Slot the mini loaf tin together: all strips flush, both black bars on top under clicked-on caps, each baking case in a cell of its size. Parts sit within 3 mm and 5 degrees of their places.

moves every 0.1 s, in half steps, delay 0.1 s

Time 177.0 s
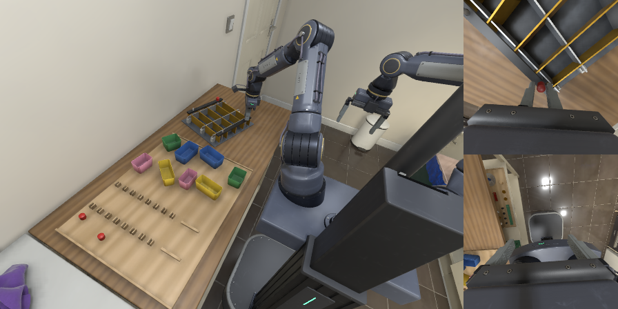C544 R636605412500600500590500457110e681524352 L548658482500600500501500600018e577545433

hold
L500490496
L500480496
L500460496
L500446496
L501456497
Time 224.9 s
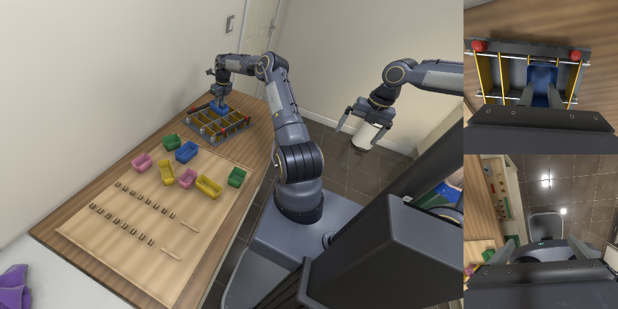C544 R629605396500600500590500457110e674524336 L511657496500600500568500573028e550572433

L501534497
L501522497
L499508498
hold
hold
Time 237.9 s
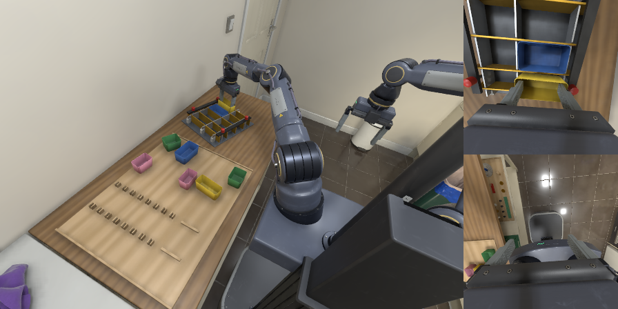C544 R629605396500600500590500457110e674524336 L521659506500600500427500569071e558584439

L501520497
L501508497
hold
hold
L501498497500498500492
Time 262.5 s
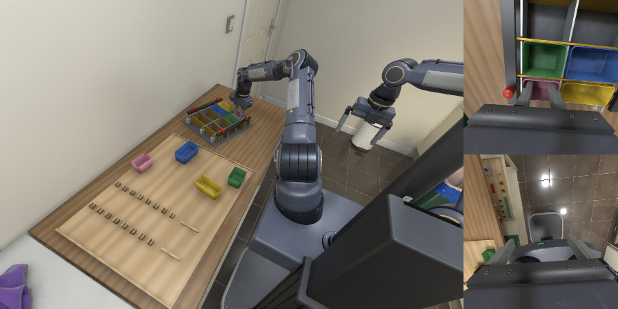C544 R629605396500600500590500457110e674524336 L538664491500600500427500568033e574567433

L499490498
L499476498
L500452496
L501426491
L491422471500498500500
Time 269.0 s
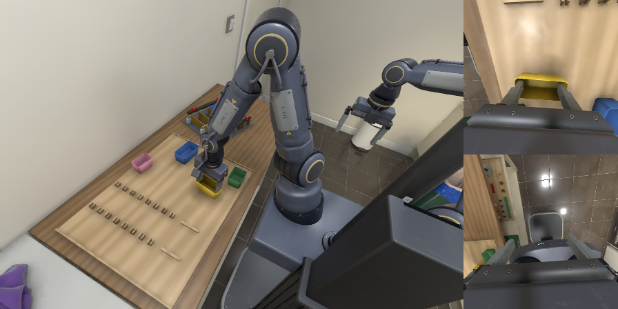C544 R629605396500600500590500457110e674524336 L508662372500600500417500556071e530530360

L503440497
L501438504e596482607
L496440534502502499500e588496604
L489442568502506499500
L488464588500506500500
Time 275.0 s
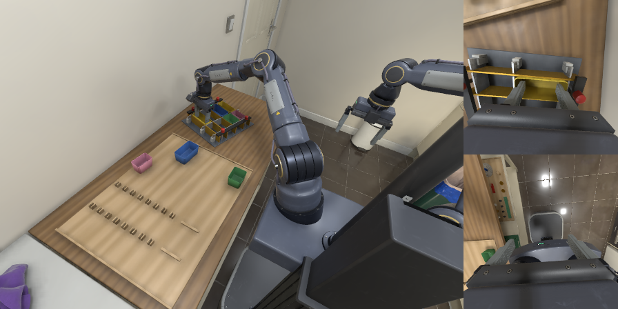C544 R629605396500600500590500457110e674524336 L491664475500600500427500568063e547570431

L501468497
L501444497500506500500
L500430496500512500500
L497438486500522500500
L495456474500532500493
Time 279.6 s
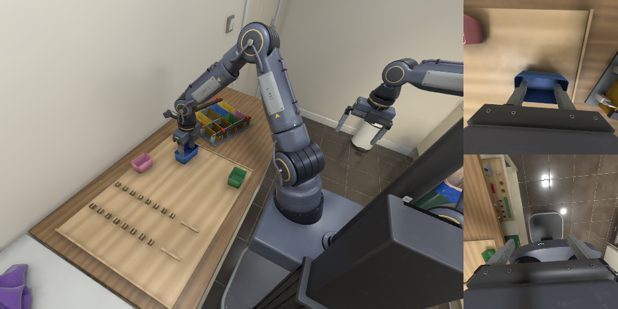C544 R629605396500600500590500457110e674524336 L481664415500600500551500586056e530545403

hold
hold
L499496498
L499482498
L501464497
L501436497
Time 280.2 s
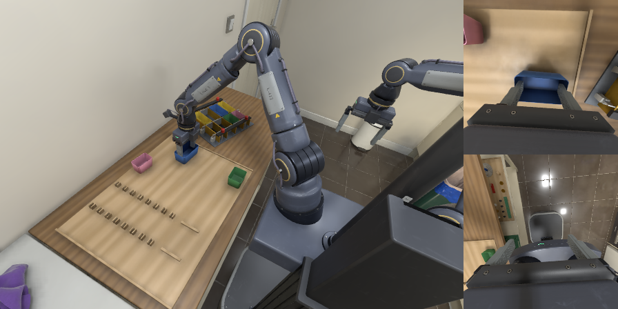C544 R629605396500600500590500457110e674524336 L481663415500600500551500586071e531544403

L502414499500496500500
L505422509500484500500
L508444522500470500500
L513468546500460500500e525498514
L519484563500460500500e523508532
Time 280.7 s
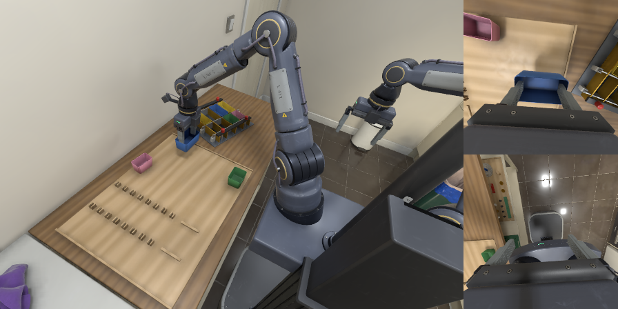C544 R629605396500600500590500457110e674524336 L482645419500600500537500593071e539536397

L524494574500460500500
L524498574500460500500
L525500574502460499500
L524500574502460499500
L524500574500460500500
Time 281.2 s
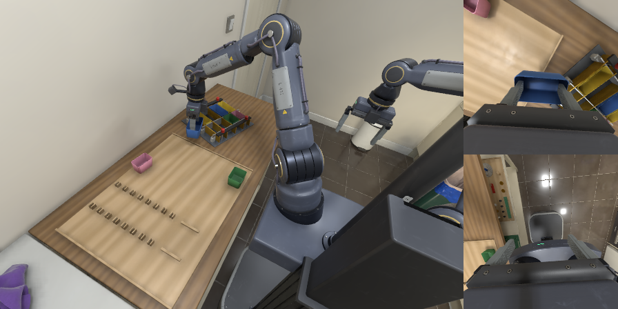C544 R629605396500600500590500457110e674524336 L487644436500600500505500600071e543540405

L524500574500460500500
L524500574501462502500
L523500573501460502500
L524500574502460499500
L524500574502460499500
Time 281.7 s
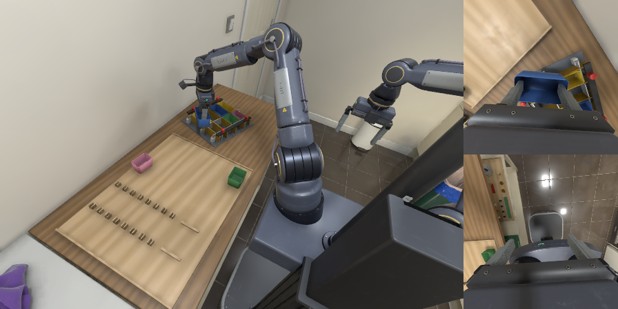C544 R629605396500600500590500457110e674524336 L494644459500600499465500594071e550549419

L524500574502460499500
L524500574500462500500
L522500571500462500500
L520500565501464502500
L516498548503472501500
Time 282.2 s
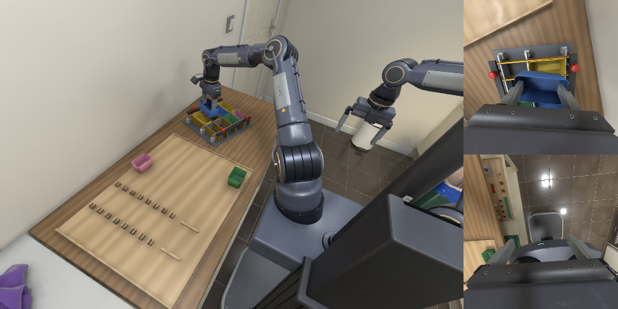C544 R629605396500600500590500457110e674524336 L499645477500600499438501578071e552559426

L509498531502484499500
L504498511502492499500
hold
hold
hold
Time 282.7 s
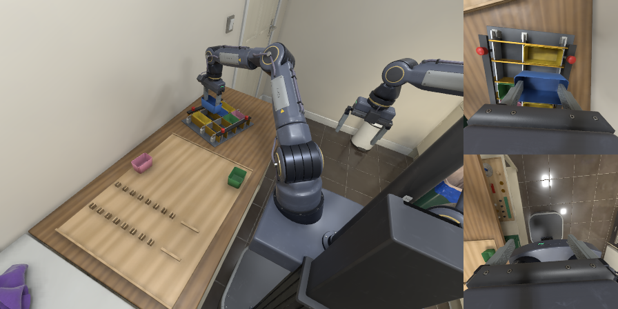C544 R629605396500600500590500457110e674524336 L501645485500600500427500568071e553564430

hold
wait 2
L501510497
L499524498
L499534498
L501534497
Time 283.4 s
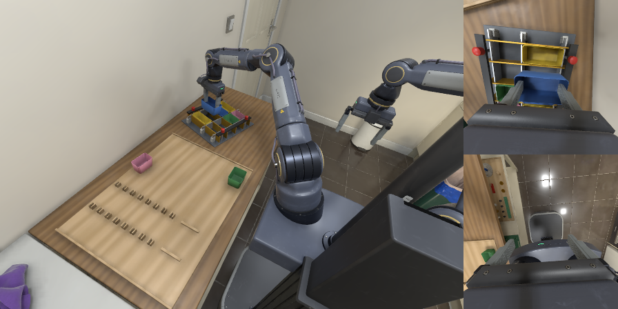C544 R629605396500600500590500457110e674524336 L501649485500600500427500568071e552565430

L503528497
L501518497e504516509
L501516497
L501522497
L501532497
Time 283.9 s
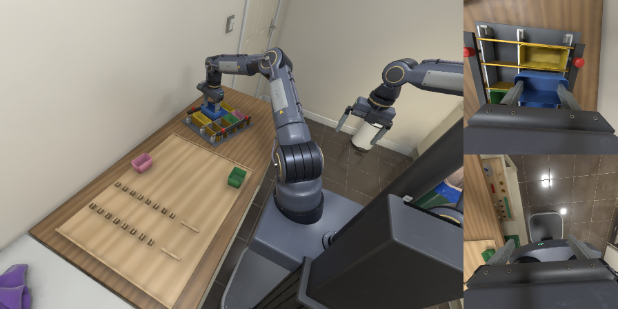C544 R629605396500600500590500457110e674524336 L501656485500600500427500568071e553569432

L500538496
L500534496
L499522498
L502508499
L501502497
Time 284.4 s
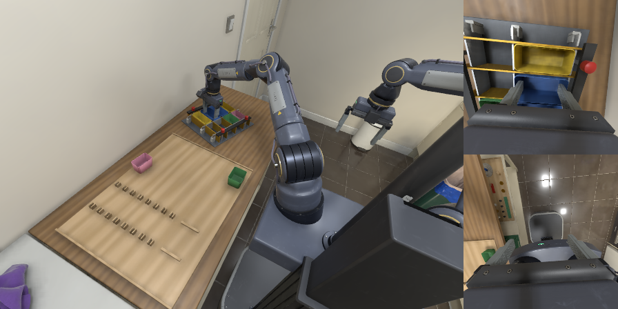C544 R629605396500600500590500457110e674524336 L501664485500600500427500568071e552573434

L501498497
hold
L501496497500500500492
L501498497
L501498497500500500492
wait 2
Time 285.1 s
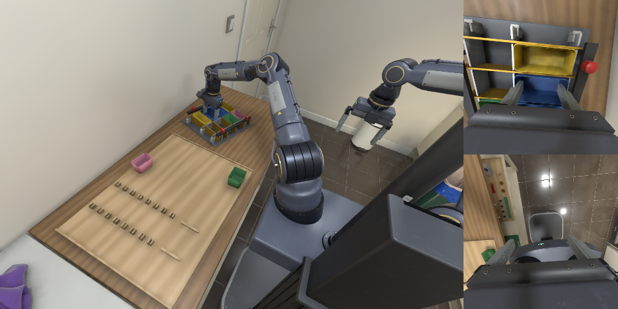C544 R629605396500600500590500457110e674524336 L501664485500600500427500568064e552573434

hold
L501494497
L501482497
L501466497
L502438493
L504418483500496500500
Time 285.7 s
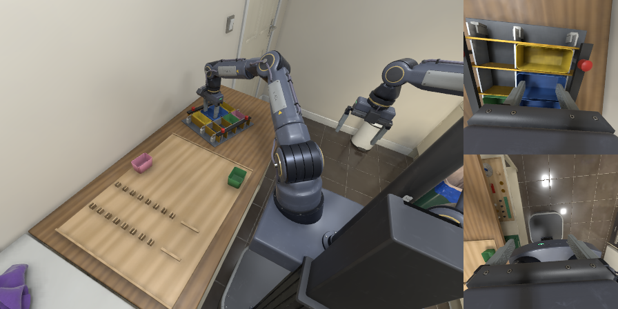C544 R629605396500600500590500457110e674524336 L501658484500600500427500568063e552569432

L514426452500492500500
L525454418500490500460
L532478396500490500460
L533492389500492500460
L531498390500492500500e528438449
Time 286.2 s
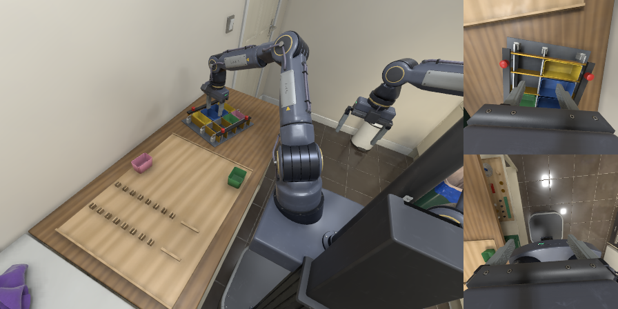C544 R629605396500600500590500457110e674524336 L506647468500600501422500563062e558553424

L531498388498490501460
L533498389498490501472
L533500389498490501500
L532500392500492500500
L532498392499492498500
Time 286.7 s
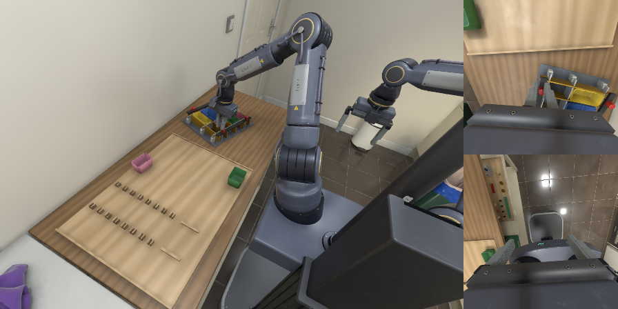C544 R629605396500600500590500457110e674524336 L515647439499600501417499556013e563537408

L531498390497490499500
L530498391498490501500
L531498390500490500500
L533498389500492500500
L532498392498492501500
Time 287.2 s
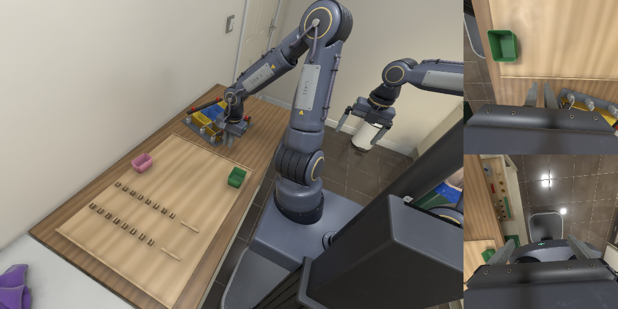C544 R629605396500600500590500457110e674524336 L524647408500600501413500549013e563525385

L532498392498490501500
L530498397498490501500
L528498404500492500500
L518498429500494500500e537502503
L510498453e529506515
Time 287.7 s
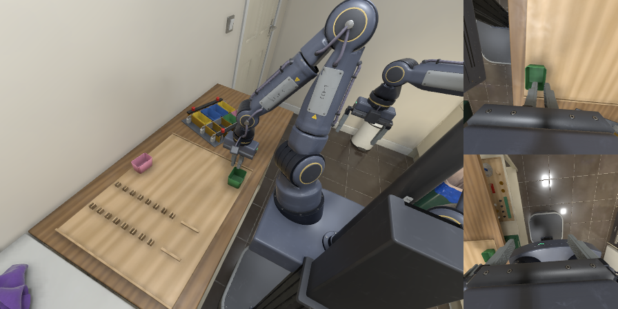C544 R629605396500600500590500457110e674524336 L531647385500600501409500543013e572523379

L504498477498498501500e518504515
hold
hold
hold
hold
hold
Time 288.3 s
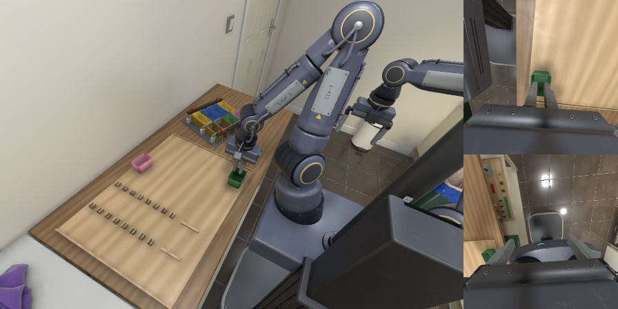C544 R629605396500600500590500457110e674524336 L532647381500600500409500541013e576523381

L499500498
hold
hold
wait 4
L501508504
L504518509
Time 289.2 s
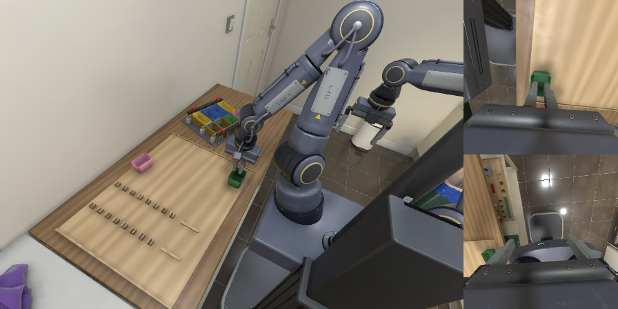C544 R629605396500600500590500457110e674524336 L532647381500600500409500541013e575523381

L509536518500502500500
L511546524500504500500e407500490
L509540518e411504491
L505526509e438506493
L503520503
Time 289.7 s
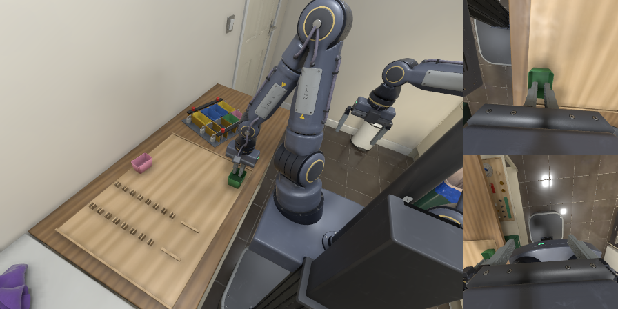C544 R629605396500600500590500457110e674524336 L534657386500600500410500543013e558523380

L503520501
L501518502
L503518501
L503520501
L502516499
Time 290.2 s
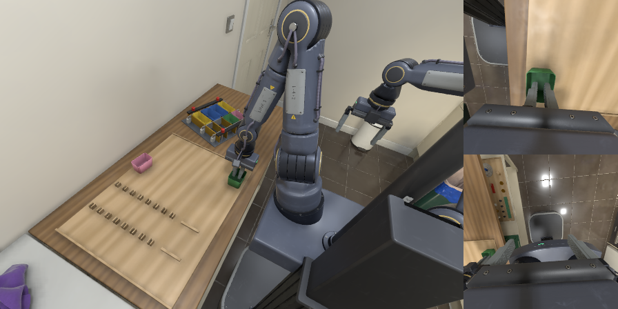C544 R629605396500600500590500457110e674524336 L534662387500600500410500543013e548526382

hold
L501500497
hold
L501498497500500500517
hold
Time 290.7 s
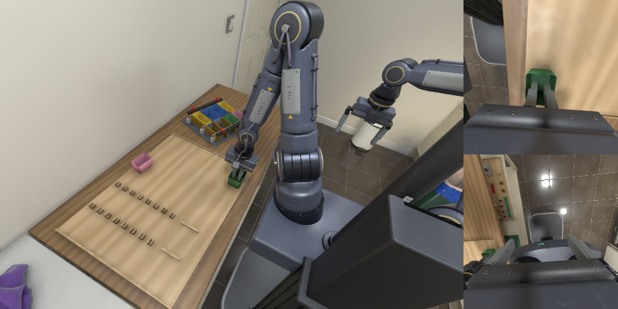C544 R629605396500600500590500457110e674524336 L534664387500600500410500543013e545528384

hold
hold
hold
hold
hold
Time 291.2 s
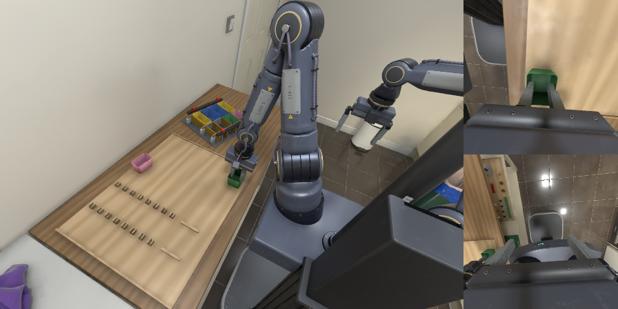C544 R629605396500600500590500457110e674524336 L534664387500600500410500543028e546528384

L501494497
L501486497
L501480497e515486467
L501480497e515486465
L501482497e518488474
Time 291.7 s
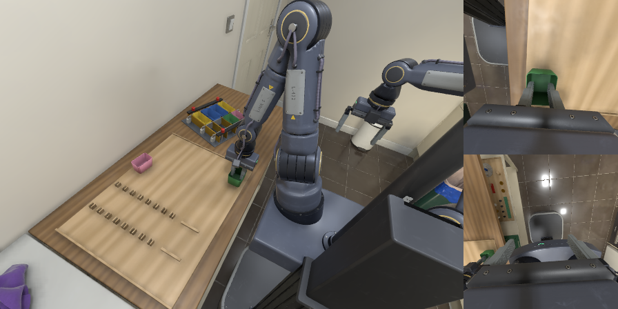C544 R629605396500600500590500457110e674524336 L534661387500600500410500543028e548526381

L499482498e523488483
L501480497e526490484
L501482497e531490493
L501482497e538492499
L499480498
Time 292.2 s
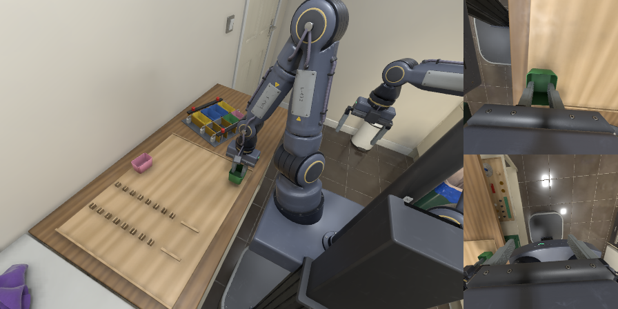C544 R629605396500600500590500457110e674524336 L534656387500600500410500543028e556523376

L499480498
L499480498
L502482499
L502482499
L501482497
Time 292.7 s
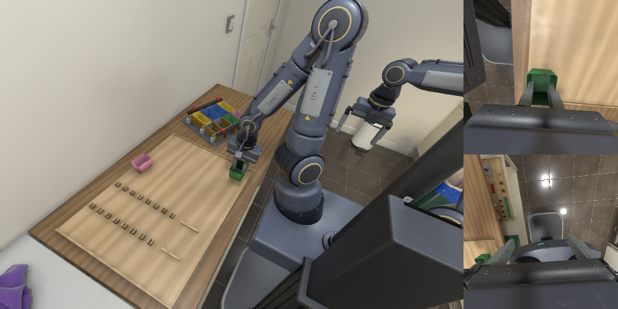C544 R629605396500600500590500457110e674524336 L534651387500600500410500543028e566522376

L499474503500512500500
L498466511500528500500e556502502
L496468525500536500500e543502505
L491476540500538500500e513502501
L490488553502540499500e482500498
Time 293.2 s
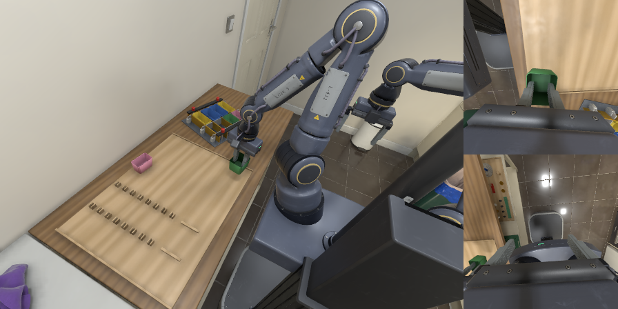C544 R629605396500600500590500457110e674524336 L534645391500600500420500560028e576522376

L488496558502540499500e462500501
L487500562500538500500e450500504
L488500564500538500500
L487500562500538500500
L488500560500538500500
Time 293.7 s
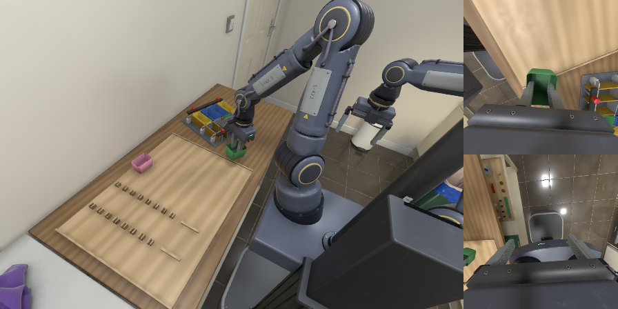C544 R629605396500600500590500457110e674524336 L530644407500600500446500584028e567522377

L488500560502538499500
L488498560502538499500
L488498558503538501500
L488500560501538502500
L491502561500538500500
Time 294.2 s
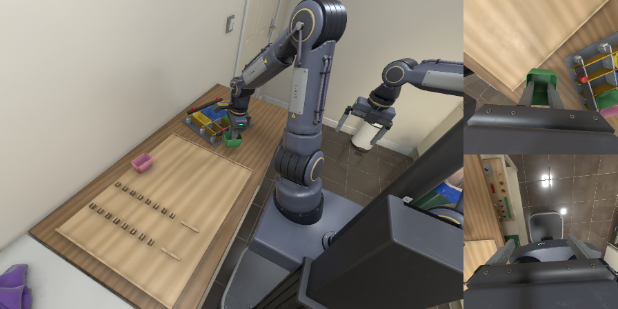C544 R629605396500600500590500457110e674524336 L526644425499600500481500598028e555525384

L491502561499538498500
L491500561502538499500
L488498560502540499500
L488498560502538499500
L488498560500538500500
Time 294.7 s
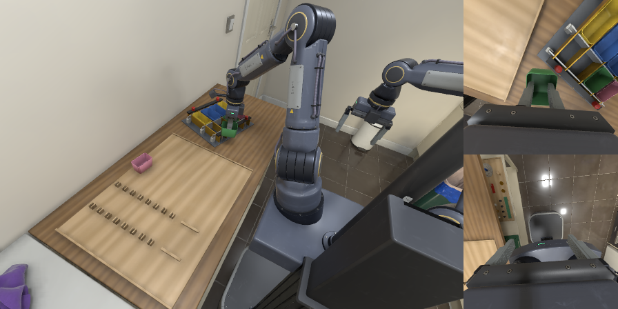C544 R629605396500600500590500457110e674524336 L523645440500600500514500599028e556530395

L489500562500538500500
L488500560502538499500
L488498560503538501500
L488498560501538502500
L489498557500538500500
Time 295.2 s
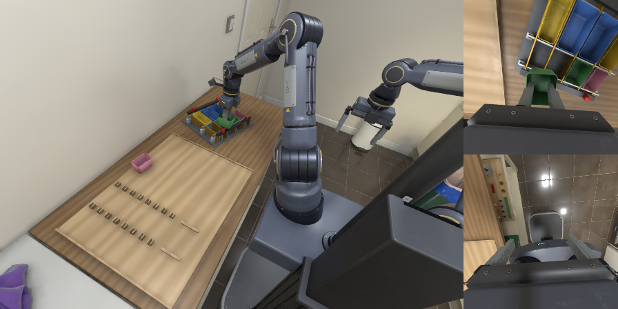C544 R629605396500600500590500457110e674524336 L520645457500600500547500588028e555536406

L489500557502536499500
L491498544502528499500
L494498530500520500500
L499498513500512500500
L500498504
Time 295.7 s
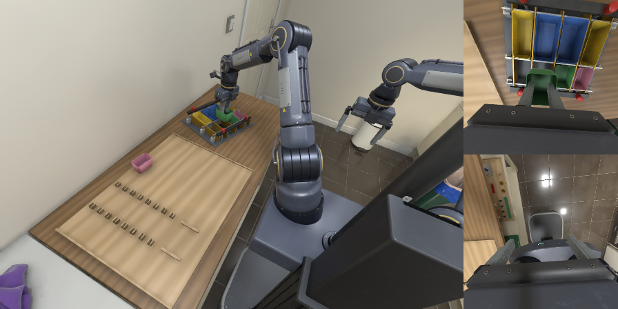C544 R629605396500600500590500457110e674524336 L517645469500600500568500573028e553543413

hold
hold
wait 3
L503496497
hold
hold
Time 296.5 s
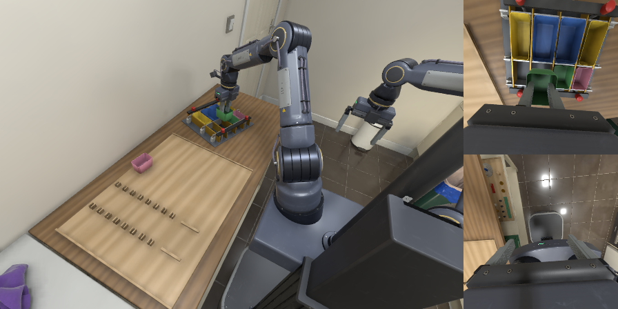C544 R629605396500600500590500457110e674524336 L518645469500600500569500573028e553544414

hold
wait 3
L501512497
L501526497
L501534497
L501534497
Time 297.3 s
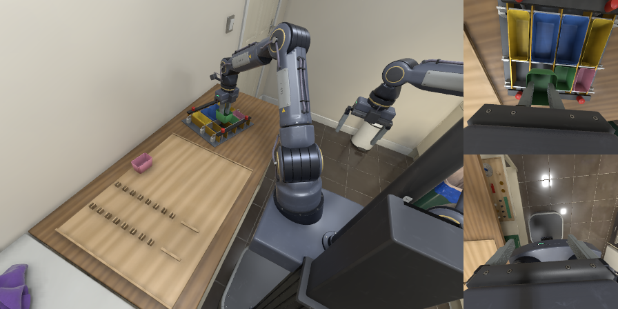C544 R629605396500600500590500457110e674524336 L518649469500600500569500573028e553545415

L501528497
L501518497
L501516497
L501522497
L501532497
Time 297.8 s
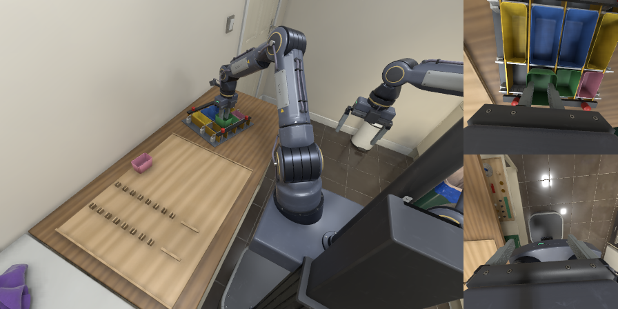C544 R629605396500600500590500457110e674524336 L518657469500600500569500573028e552549419

L499538498
L501534497
L501522497
L500510496
hold
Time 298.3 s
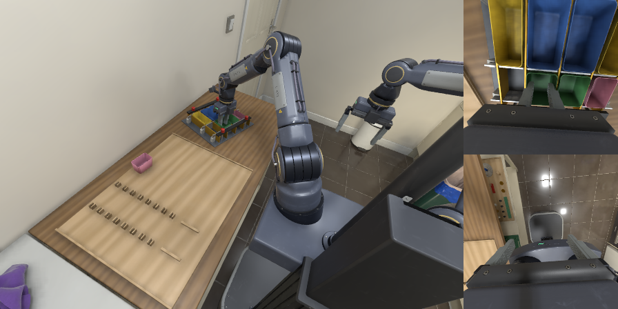C544 R629605396500600500590500457110e674524336 L518664469500600500569500573028e551553422

hold
hold
L501498497501500502492
hold
hold
hold
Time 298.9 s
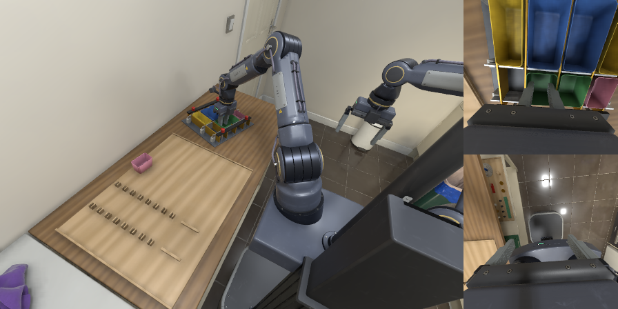C544 R629605396500600500590500457110e674524336 L518664469500600500569500573021e551552422

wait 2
L499490498
L499476498
L499452496
L498424494500498500500
L481420477500496500500
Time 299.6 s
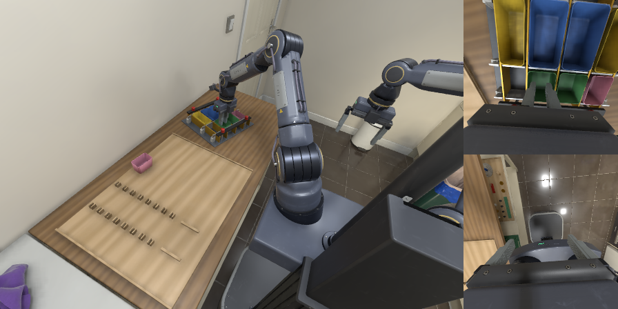C544 R629605396500600500590500457110e674524336 L517660469499600500569500573020e552550420

L450442452500494500500
L428470433499494498506
L416488425499494498500
L418496424500494500500
L418498424500494500500
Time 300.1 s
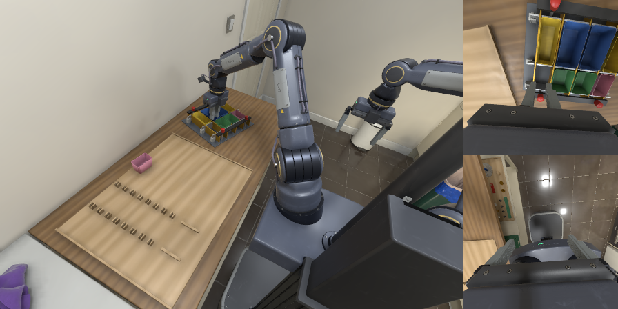C544 R629605396500600500590500457110e674524336 L504647457500600500565500576020e546542410

L416498423500494500500
L415498421500494500500
L416498423501494502500
L416498425501494502500e466512494
L416498425500494500500
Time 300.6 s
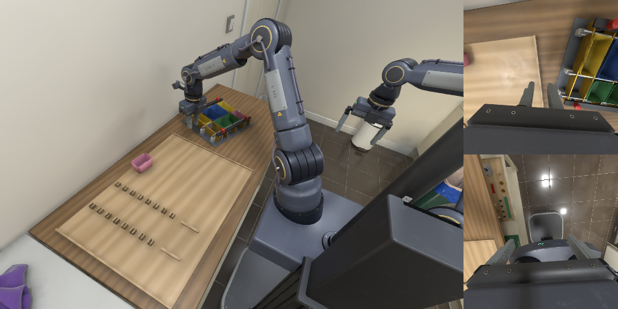C544 R629605396500600500590500457110e674524336 L482647437500600500561500579026e536542404

L416498423500494500500
L415498421500494500500
L418498424498494501500
L418498424498494501500
L418498424501494502500
